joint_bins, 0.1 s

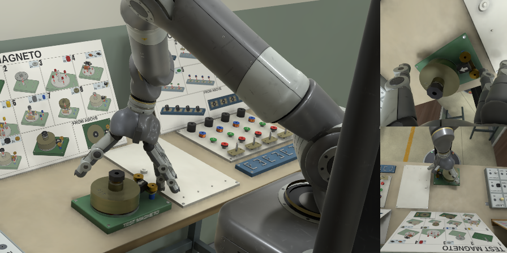R joints -44 51 -58 117 56 61 53, 566 16 63, 11 13 -99, -59 -79 -17, 152, tips 0 -93 176, 30 125 157, 0 97 175, -30 124 157. Torso joints 789. Camera -413 871 778, 62 -67 -40, -70 -71 11

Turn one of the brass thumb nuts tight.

126 128 128 129 129 127 129 255 128 128 128 128 128 128 128 128 128 128 128 128 128
